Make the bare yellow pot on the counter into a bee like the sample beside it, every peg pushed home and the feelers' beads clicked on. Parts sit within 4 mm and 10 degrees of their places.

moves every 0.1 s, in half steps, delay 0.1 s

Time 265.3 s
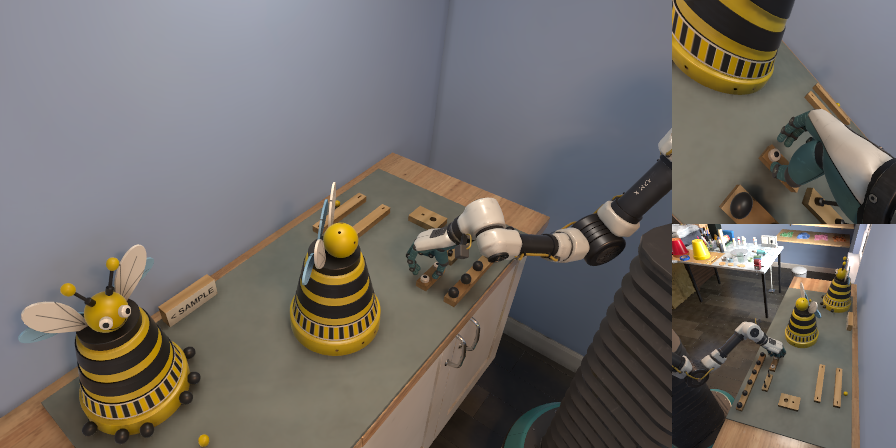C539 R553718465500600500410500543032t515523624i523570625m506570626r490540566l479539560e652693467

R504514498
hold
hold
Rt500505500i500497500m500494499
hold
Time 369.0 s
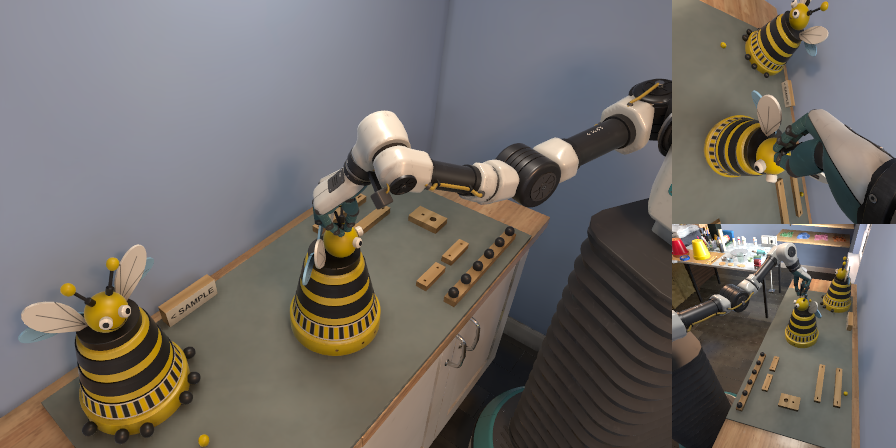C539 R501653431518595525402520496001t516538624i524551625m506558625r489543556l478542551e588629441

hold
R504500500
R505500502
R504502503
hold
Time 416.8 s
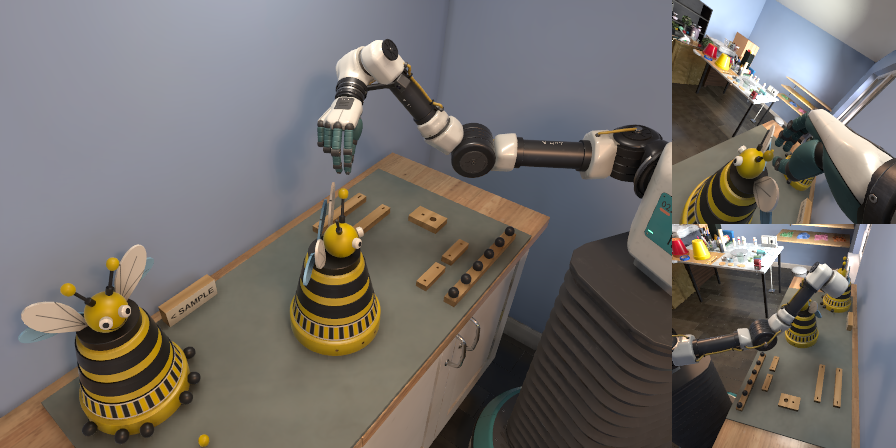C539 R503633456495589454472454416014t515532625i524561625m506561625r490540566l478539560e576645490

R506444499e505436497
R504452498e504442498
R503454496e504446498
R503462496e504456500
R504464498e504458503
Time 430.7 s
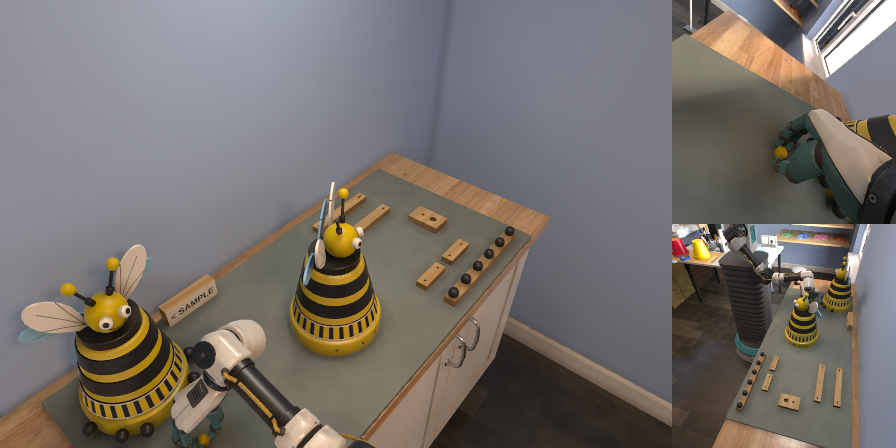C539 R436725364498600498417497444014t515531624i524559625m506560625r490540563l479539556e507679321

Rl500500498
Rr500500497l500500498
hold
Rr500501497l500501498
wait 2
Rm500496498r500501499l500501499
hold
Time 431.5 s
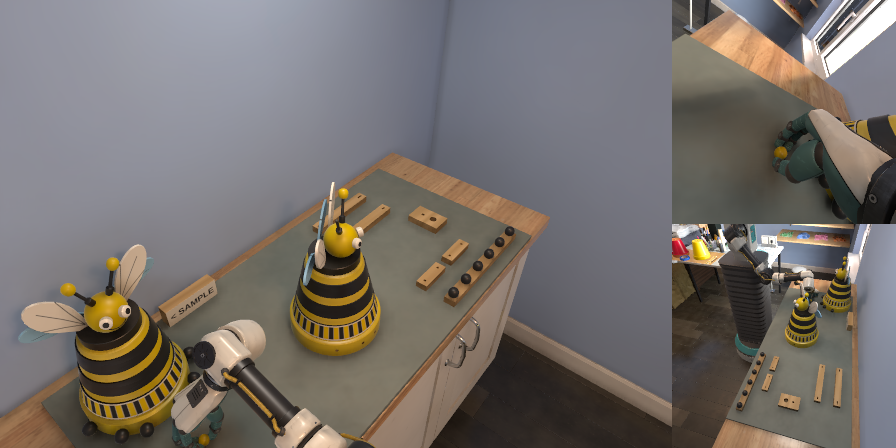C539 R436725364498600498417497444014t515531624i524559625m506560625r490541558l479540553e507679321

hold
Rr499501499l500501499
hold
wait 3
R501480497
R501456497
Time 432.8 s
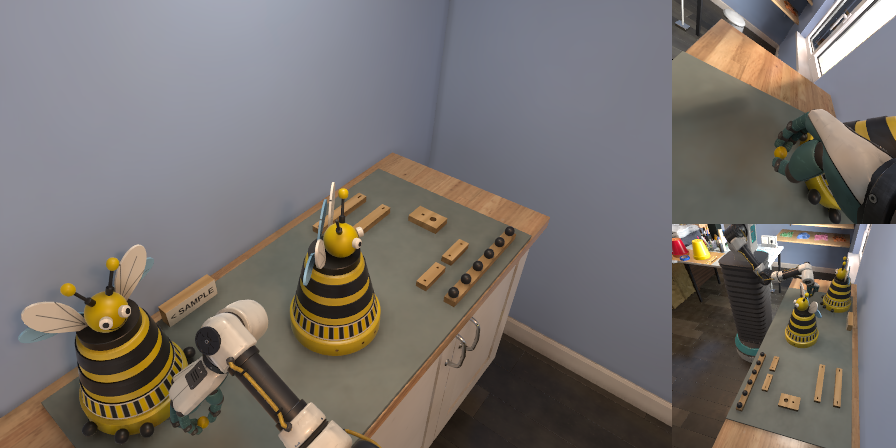C539 R438710366497600503415499448014t515531624i524559625m506560625r490542556l478542551e509680322

R555402536512514503500
R557402537512514503500
R559404536512514503500
R562406537512514501500
R560406538513514500500
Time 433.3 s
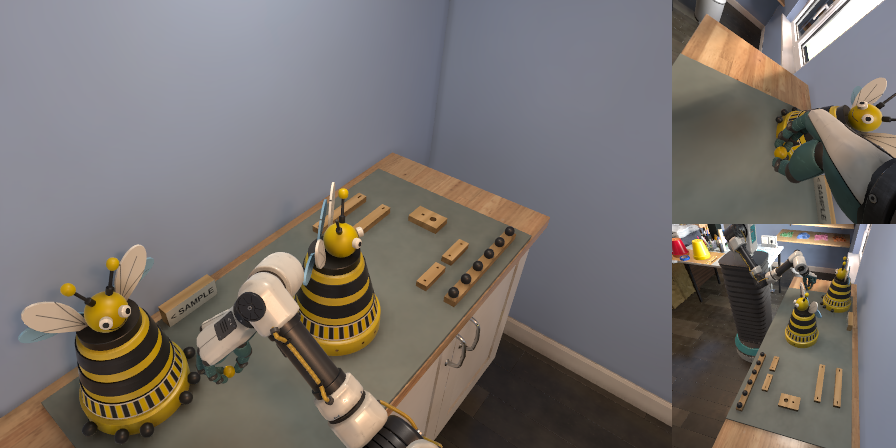C539 R453686376495599515409501459014t515531624i524559625m506560625r490542556l478542551e521678332

R560406538513514500500
R560408538514514502500
R561410540512514501500
R562410541512516501500
R562412546513516500500
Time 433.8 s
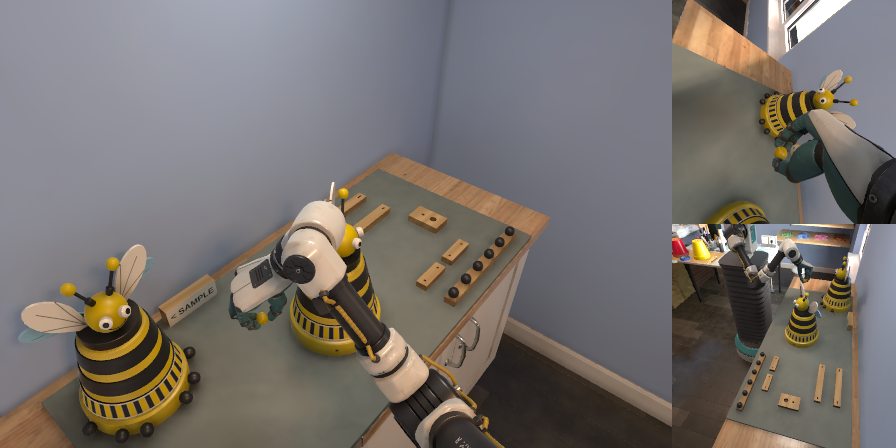C539 R470661388497596528404505473014t515531624i524559625m506560625r490542556l478542551e538666349

R562416550513514500500
R562420555512514501500
R562426561511516499500
R562436570513518498500
R560448575513518498500
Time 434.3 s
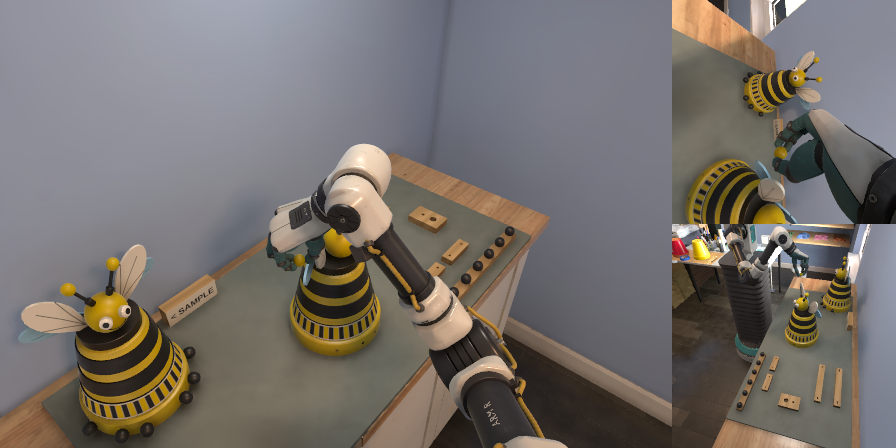C539 R485643402500593537401506485014t515531624i524559625m506560625r490542556l478542551e549653356

R556470580511516499500
R548490577511514499500
R533510560509510500500
R518516538507508501500
R505514515504504500500
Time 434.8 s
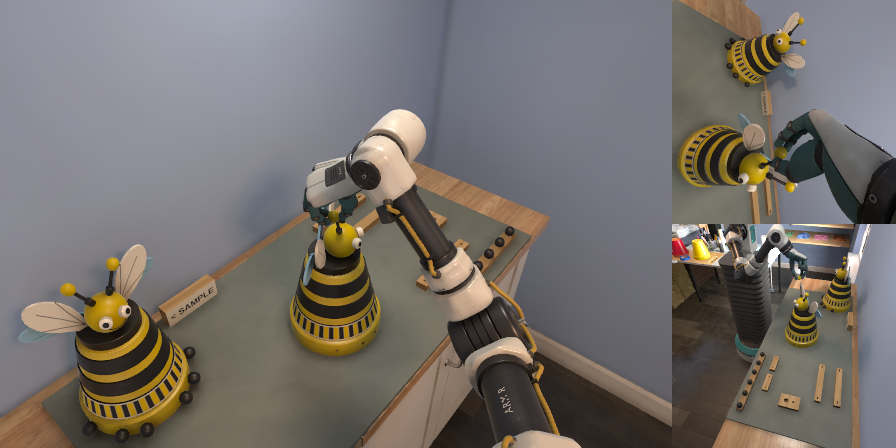C539 R498638422506589544400507499014t515531624i524559625m506560625r490542556l478542551e555646359

R501504502
hold
hold
hold
hold
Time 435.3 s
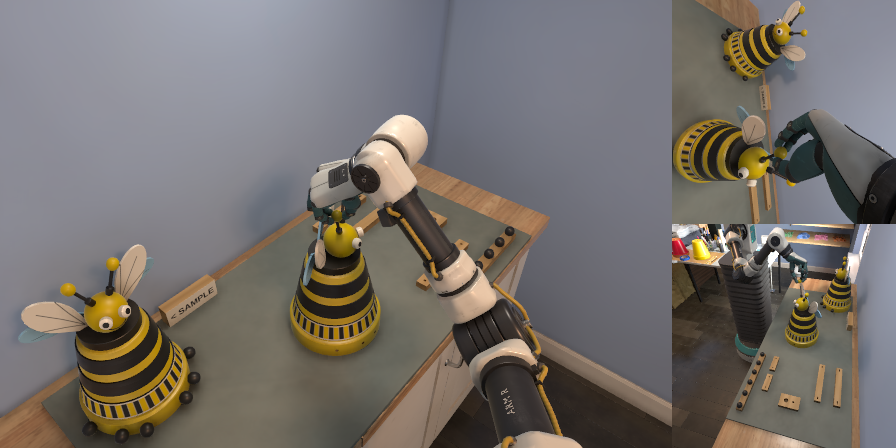C539 R499639424507589546400507501014t515531624i524559625m506560625r490542556l478542551e556647359

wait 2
R499498498
R498502501
R497506504498500501500
R497506504
R499506503498500501500
R499506503
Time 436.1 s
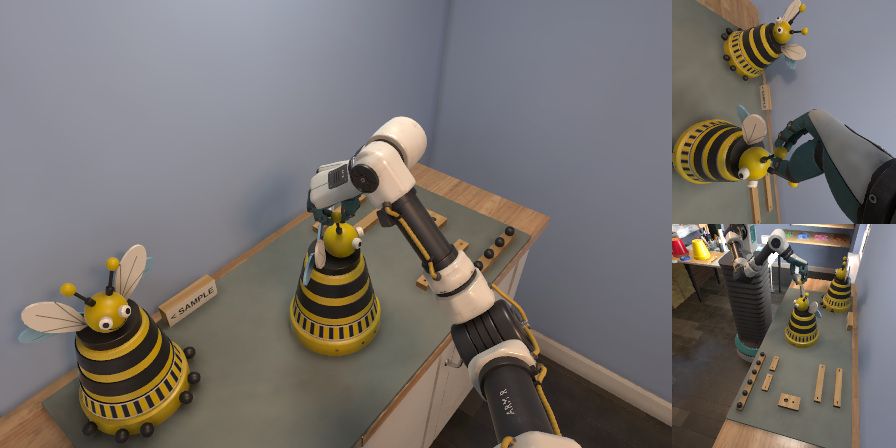C539 R499641425506589545400507500014t515531624i524559625m506560625r490542556l478542551e555647359

R501506502
R501506502
R501506502
R501506502
R500502500
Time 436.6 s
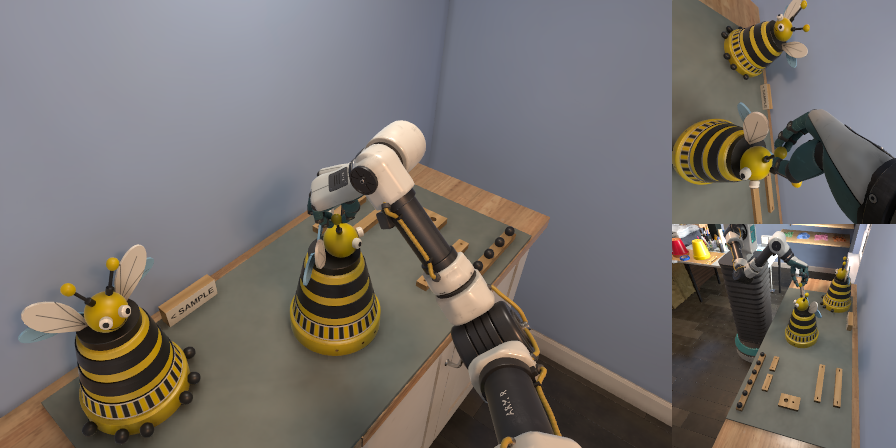C539 R499644426506589544400507500014t515531624i524559625m506560625r490542556l478542551e556648358

hold
hold
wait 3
Rt502509498r500501499
Rt501504499i500498500m500498499
Rt500499500i500501500m500501500r500499500
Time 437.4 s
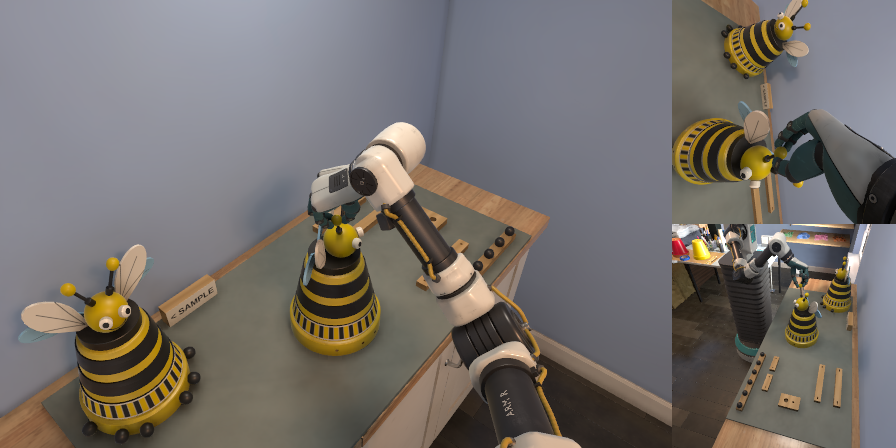C539 R499644426506589544400507500014t516531624i524559625m506560625r490543556l478542551e556648358

Rt499497500i500502500m500503500r500499500
Rt500496500i500504500m500504500
Rt500496500i500505500m500504500
Rt500498500i500506500m500504500r500499502l500499502
Rr500499506l500499503
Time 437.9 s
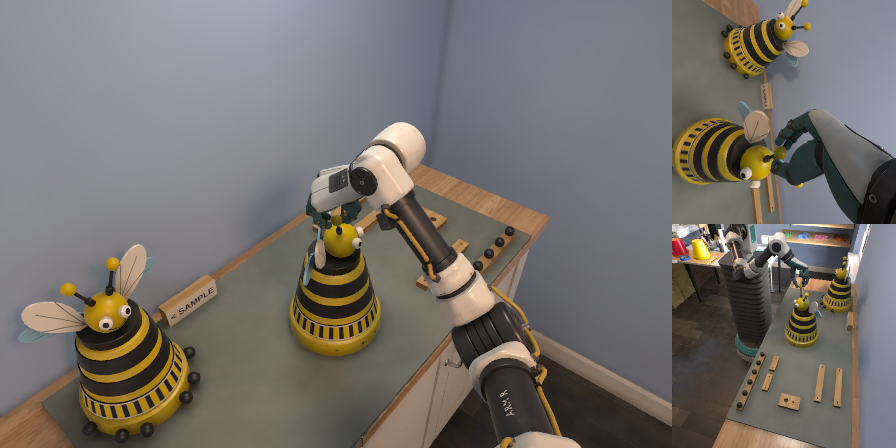C539 R499644426506589544400507500023t515526624i524564625m506565625r490542556l478542551e556648358

Rr500499505l501498506
R499492494502500499500l501499504
R499482489r500500502l500500503
R498474486503500496500r500500502l500500502
R498472486505502496500r500500502
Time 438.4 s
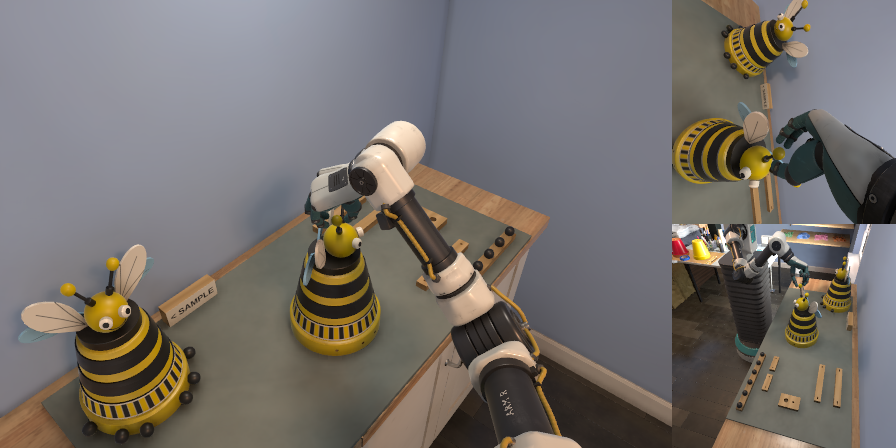C539 R499642426507589545400507500026t515526624i524567625m506567625r490540562l478540557e555648358

R497480488r500500502
R498488492r500500502l501500501
Rr500500502
Rt500501500i499499500r500500502l501499501
Rt500505500i499495500m500496500l500499501
hold
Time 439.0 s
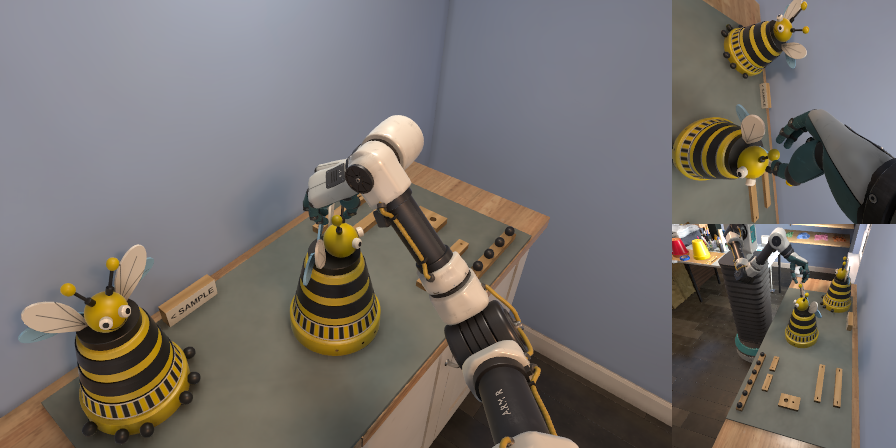C539 R498640424509588547400509501026t515526624i524567625m506567625r490540565l479540559e553647359

Rt500505500i500495500m500496500
Rt500504500i500495500m500496500
Rt500504500i500495500m500496500
Rt500504500i500495500m500496500
Rt500504500i500495500m500496500
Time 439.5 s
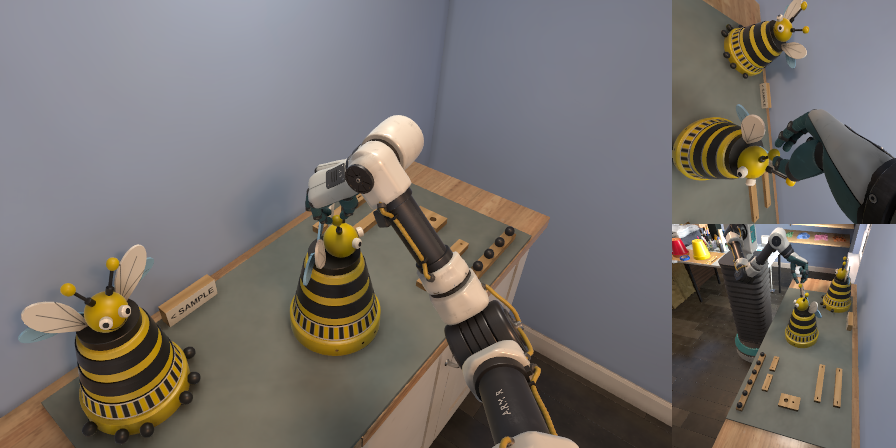C539 R498640424509588546400509501012t515533624i523559626m506561625r490540566l478539560e553647359

Rt500505500i500495500m500496500
Rt500505500i500494500m500496500
Rt500505500m500496500
Rt500505500m500496500
Rt500502499i500498499m499500500
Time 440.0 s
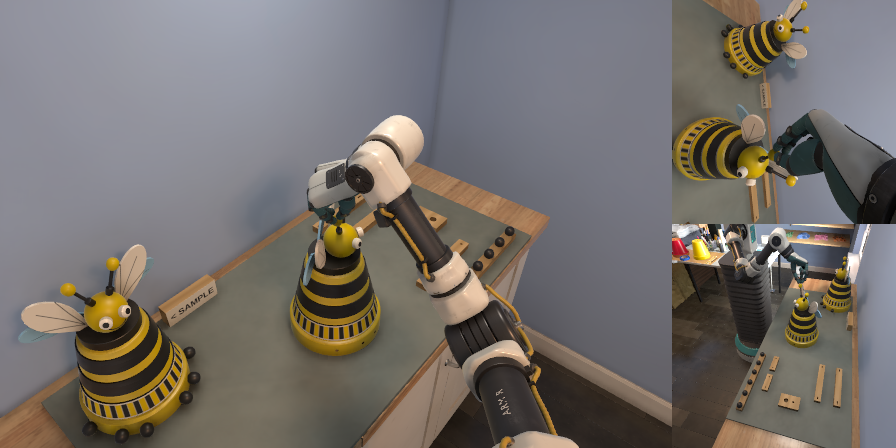C539 R498640424509588546400509501000t515540625i524552626m506555625r490540566l478539560e553647359

Rt500506498i499496498m500498499r500500499l500500499
Rt501510496i499494498m500496498r500500497l501500497
Rt501512496i498494498m500495498
Rt500503499i499498499m500499500r500500497l501501497
Rr500500497l501500497
Rl500501498
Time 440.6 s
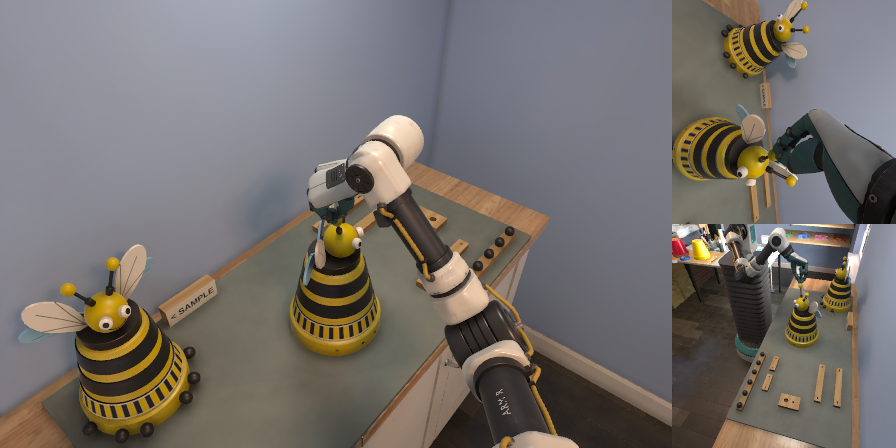C539 R498640424509588546400509501000t515543624i524551625m506552625r490540562l479539555e553647359

R499498498r500501498
R499500498
R499502498
R502504499
R503504501
R501508502t501506498i499494499m500498499
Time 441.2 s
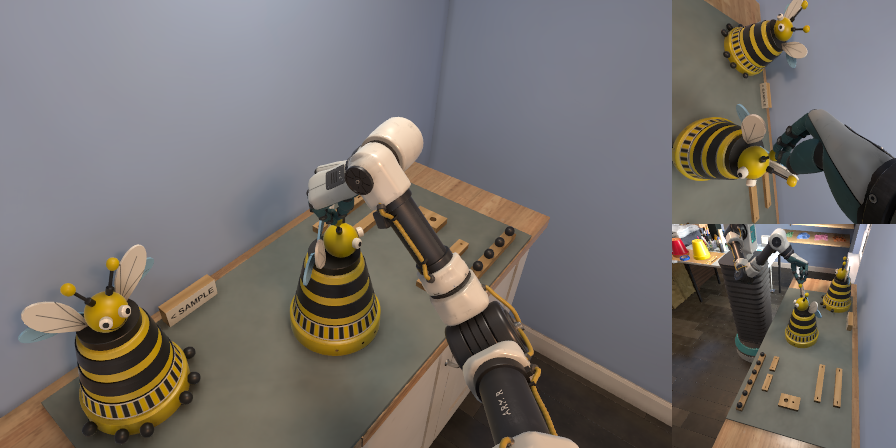C539 R498640424509588547400509501000t515542624i524551625m506552625r490541560l479540555e553648358

R500510504
R501514506
R500516509
R500518509
R500522509
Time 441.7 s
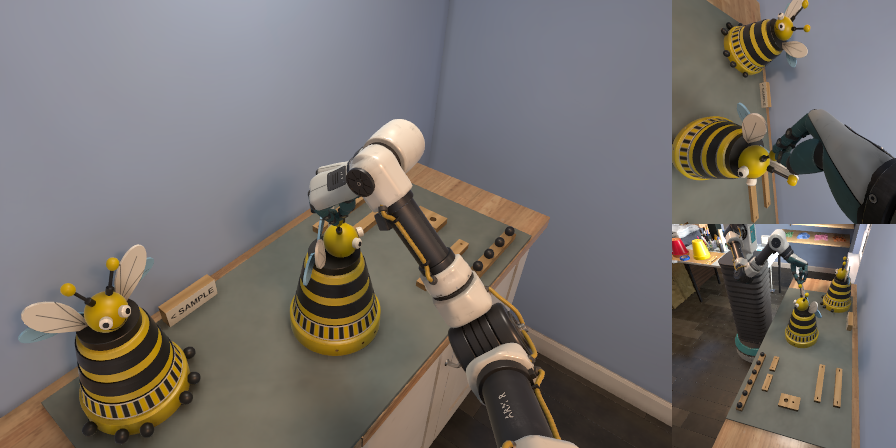C539 R499641425508588547400509502000t515542624i524549625m506552624r490541560l479540555e554648358

R499526512
R498528514
R499532516
R500534518
R496502506500500500500
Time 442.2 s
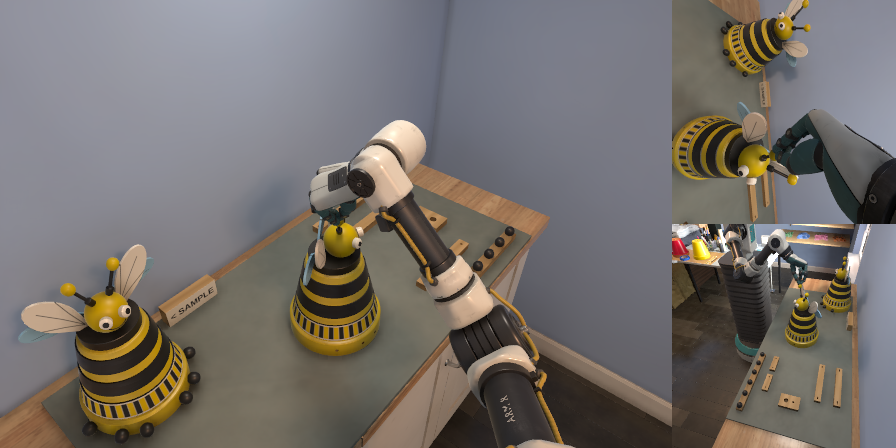C539 R499641425508587548400509502000t515542624i524549625m506552624r490541560l479540555e554648358

R494502507
hold
hold
hold
hold
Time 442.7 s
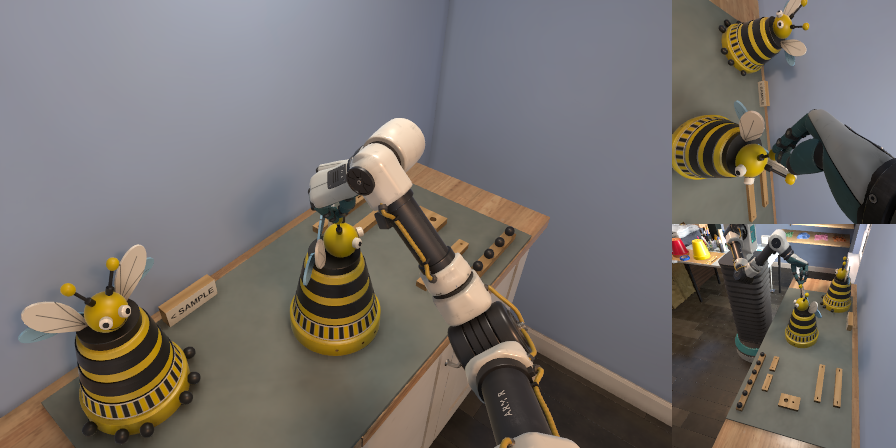C539 R499641426508587548400508502000t515542624i524549625m506551624r490541560l479540555e554648358

hold
hold
R498506496497500499500
R497508495495500498500
R496500491495500498500
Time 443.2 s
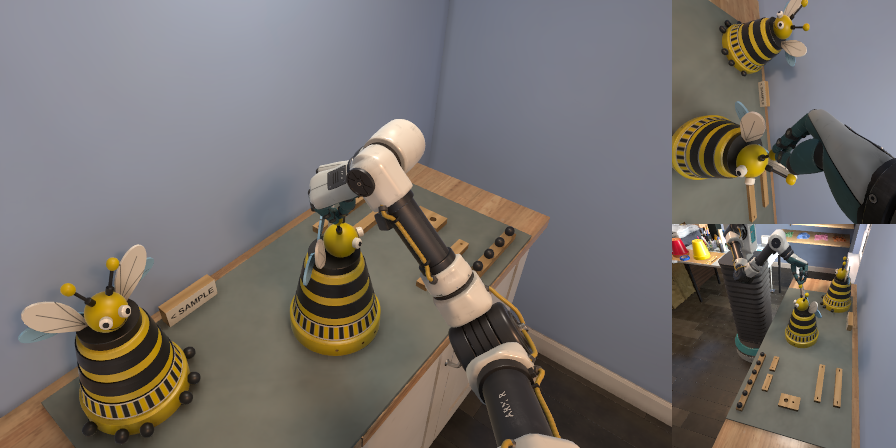C539 R499641425508588548400508502000t515542624i524549625m506551624r490541560l479540555e554648358

R496492491
Rt501507498i499497499r500501499l500500499
R499492494t501508497l500501499
R499494494t501507498r500501498l500501498
Rt501505499i499498499m500499500r500501498
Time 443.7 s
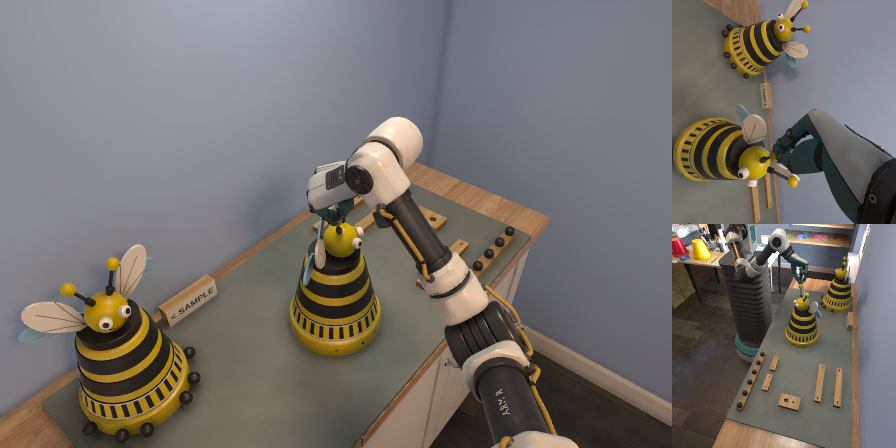C539 R498641424509588546400509501000t515543624i524550626m506552624r490542559l478541554e553648359

Rt501506498i498497498m500498499
Rt501508497r500501498l500500499
Ri499497499m499497499
Rt502511496i499497498m499496498l500501499
hold
Rt502511496r499500499
Rt502504499i501500500m501500500l500500499
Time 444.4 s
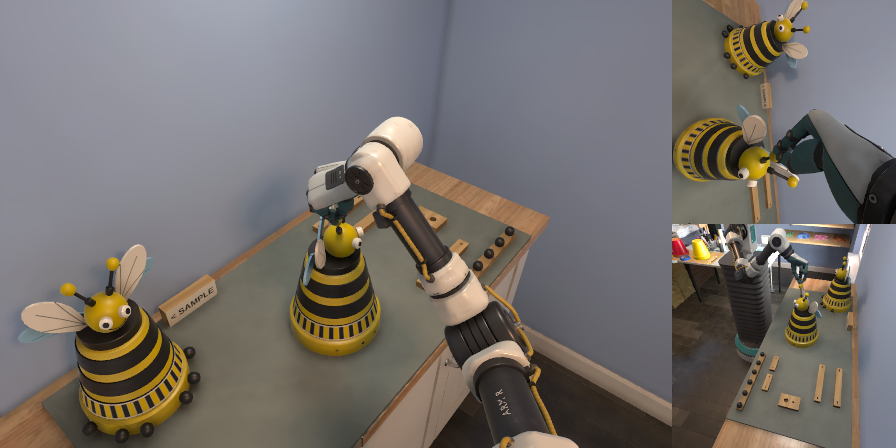C539 R498640424509588546400509501000t514543624i523548625m506551624r490543556l478542551e553648358

Rt501503499i501501500m500501500r500499501l501499501
Rr500499502l501499502
Ri500501500r500499503l501499503
Rm500499500r500499503
R499490494t501503499i500502500
R497472484t501498500i501506501m500503501r500500502l501499502
R498456477500502500500t501492500i502511501m500507501r500501503l501499504
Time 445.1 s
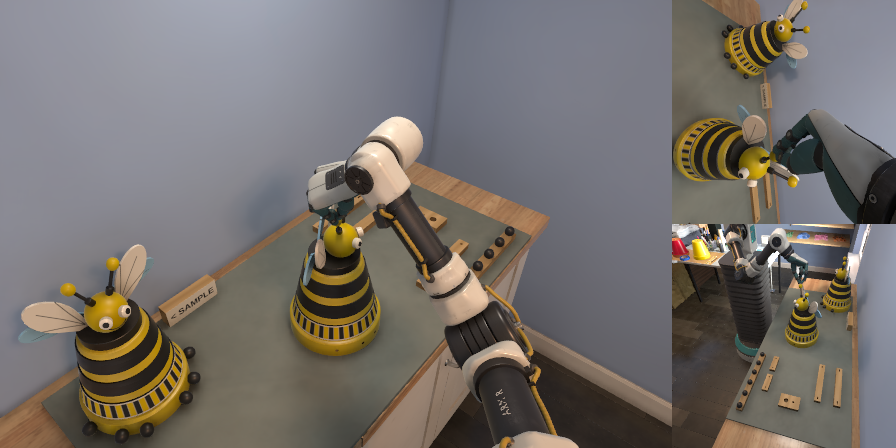C539 R498640424509588546400509502000t514542624i523548625m506552625r490541560l479541554e552647359

R504448476500510500500t500480500i502524501m500519501r500500504l500500503
R516452483499522498500t500482500i501520500r500500503l500500503
R532464498500532496500r500500502
R546484513504536494500i499505499r500500502
R556504524505538491500t501499500i499501499r500499501l500499501
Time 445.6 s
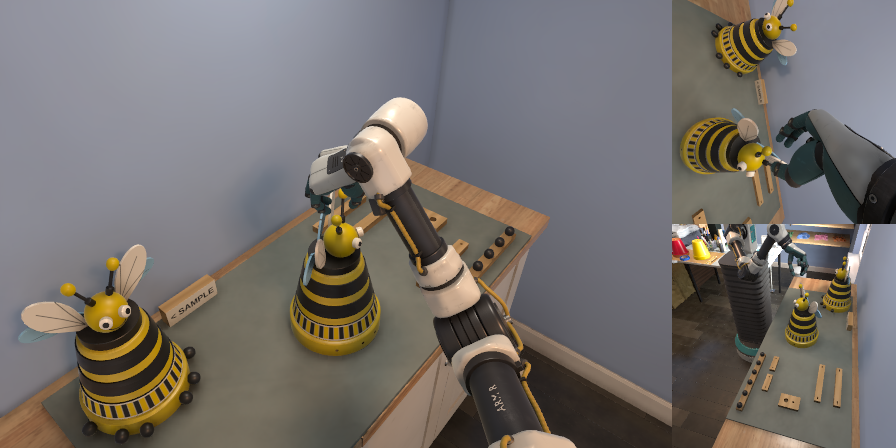C539 R503630421518588544402511518033t514523624i525571626m506571626r490542564l479540558e549645360

R563518530506538490500r500499501
R563530530507538492500
R561540531509538491500
R558548530510536493500
R558556530510536493500
